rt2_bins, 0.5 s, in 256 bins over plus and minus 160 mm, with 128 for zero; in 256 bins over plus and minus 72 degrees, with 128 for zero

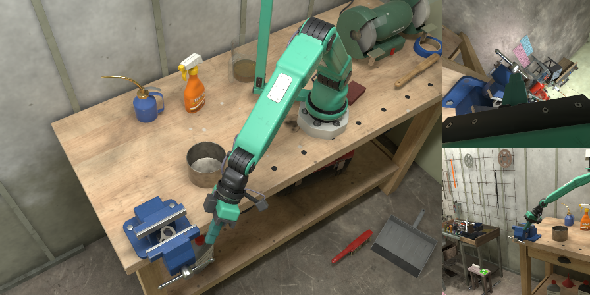R 588 -248 145, 53 -22 -82, 83 35 44, 0. Camera 1057 -116 1119, -61 -14 -78, -22 97 0

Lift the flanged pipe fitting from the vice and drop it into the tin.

0 119 70 137 156 149 62 128
